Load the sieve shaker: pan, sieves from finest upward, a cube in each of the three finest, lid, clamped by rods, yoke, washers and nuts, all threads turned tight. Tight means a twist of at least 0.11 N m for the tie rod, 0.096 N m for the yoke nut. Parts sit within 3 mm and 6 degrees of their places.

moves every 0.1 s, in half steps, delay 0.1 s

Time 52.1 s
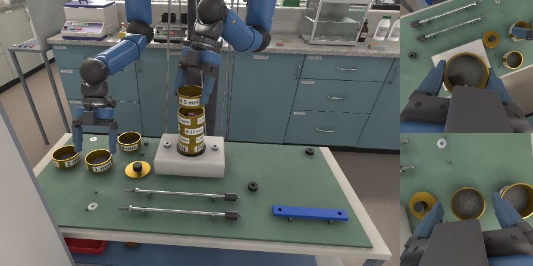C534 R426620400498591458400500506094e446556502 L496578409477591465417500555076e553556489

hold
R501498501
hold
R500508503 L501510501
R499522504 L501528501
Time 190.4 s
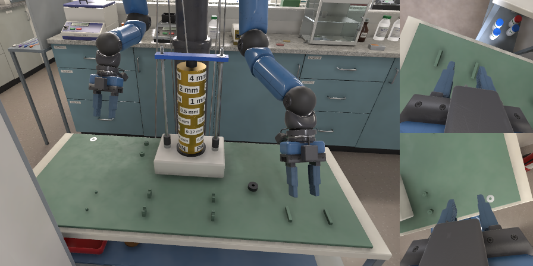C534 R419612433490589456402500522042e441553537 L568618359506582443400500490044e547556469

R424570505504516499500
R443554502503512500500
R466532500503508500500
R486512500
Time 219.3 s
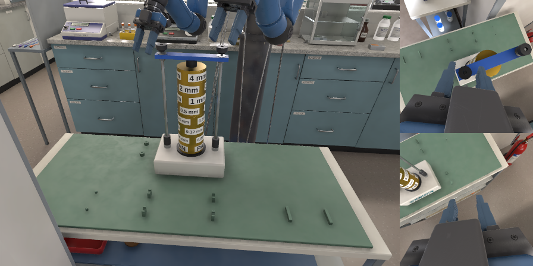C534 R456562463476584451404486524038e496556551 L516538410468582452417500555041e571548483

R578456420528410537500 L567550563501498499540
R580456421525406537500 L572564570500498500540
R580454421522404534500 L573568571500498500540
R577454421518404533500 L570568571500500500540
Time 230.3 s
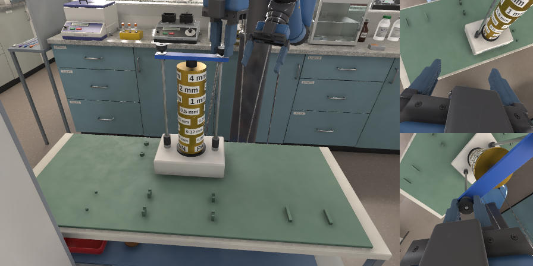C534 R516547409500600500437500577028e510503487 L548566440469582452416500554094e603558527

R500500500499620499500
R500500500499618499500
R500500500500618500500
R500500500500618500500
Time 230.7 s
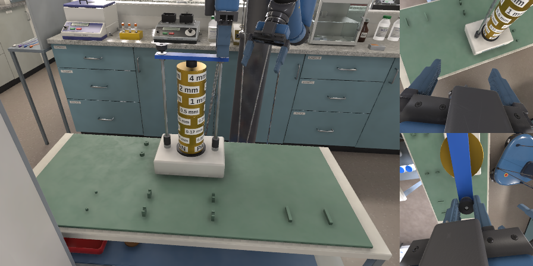C534 R516547409500600500521500598028e510503487 L548566440469582452416500554094e603558527

R500500500499618501500
R500500500499620501500
R500500500499612499510
R499500501499568499509
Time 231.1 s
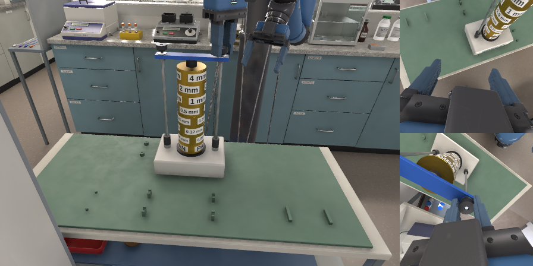C534 R516547409500600500590500545028e509503487 L548566440469582452416500554094e603558527

R500500500499524501500
hold
hold
hold
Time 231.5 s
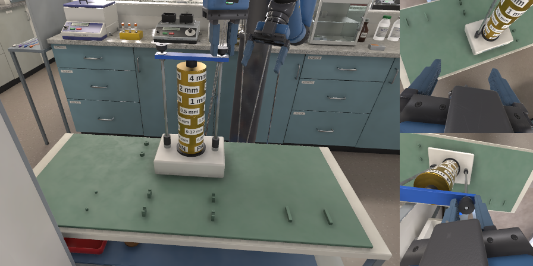C534 R516547409500600500597500525037e510504488 L548566440469582452416500554094e603558527

R500498500500490500500
R500498500500450500500
R500498500500406500500
R500500503500386500500
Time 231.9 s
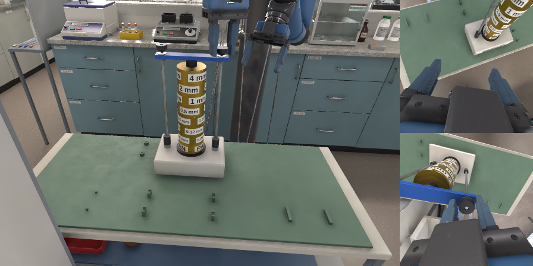C534 R515547409500600499587500550037e510504488 L548566440469582452416500554094e603558527

R500500503501382501500
R500500500501380501500
R501498499500380500500
R500498500500382500500
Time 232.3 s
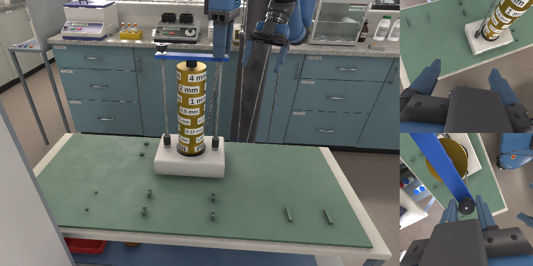C534 R516547409500600500515500599037e510504488 L548566440469582452416500554094e603558527

R499500501500382500500
R499500501500382500500
R500498500500382500500
R500498500501382501500
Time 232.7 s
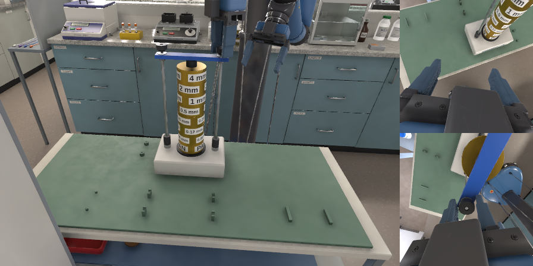C534 R515547409500600499432500574037e509504488 L548566440469582452416500554094e603558527

R500498500501380501500
R501500501500380500500
R501500501500382500500
R500500500500382500500
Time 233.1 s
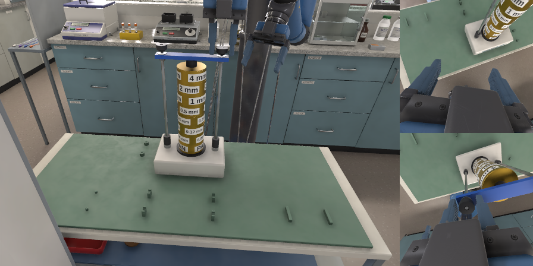C534 R516547409500600500400500493037e510504488 L548566440469582452416500554094e603558527

R500498500500382500500
R499498501500382500500
R500500500499380501500
R500500500499382501500
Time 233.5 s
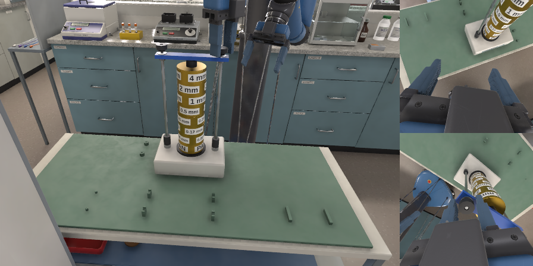C534 R515547409500600500444500417037e509504488 L548566440469582452416500554094e603558527

R501500501501382501500
R501498501501382501500
R500498500500382500500
R500500500500380500500
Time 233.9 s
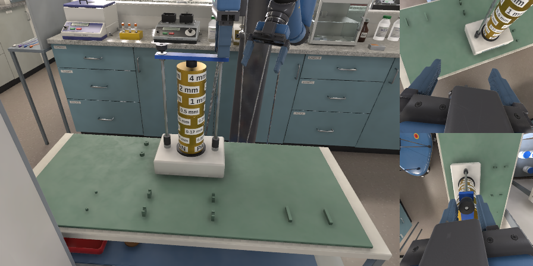C534 R516547409500600500529500404037e510503487 L548566440469582452416500554094e603558527

R500500500500380500500
R500498500500382500500
R499498501500390500463
R499500501499432501500
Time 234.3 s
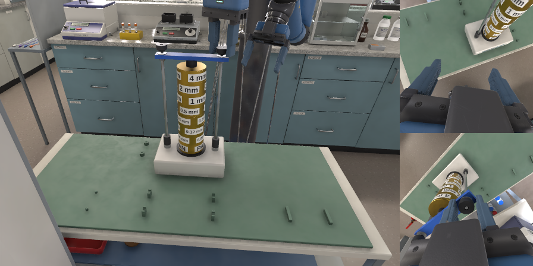C534 R515547409500600500593500463037e509503487 L548566440469582452416500554094e603558527

R500500500499476501500
R501500501500496500500
hold
R500498500
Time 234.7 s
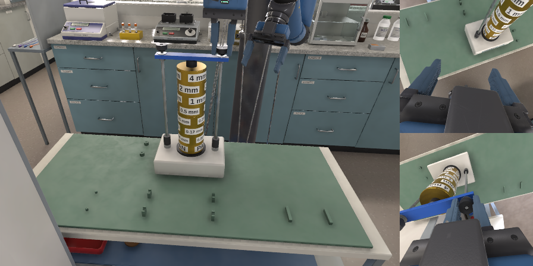C534 R515547409500600499599500483026e510504488 L548566440469582452416500554094e603558527

hold
hold
R500498500500550500500
R500498500500600500500
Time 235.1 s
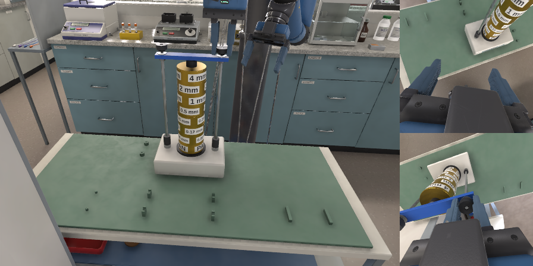C534 R515547409500600500595500468026e510503487 L548566440469582452416500554094e603558527

R500498500499618499500
R500498500499618499500
R500500500499618499500
R500500500499618499500
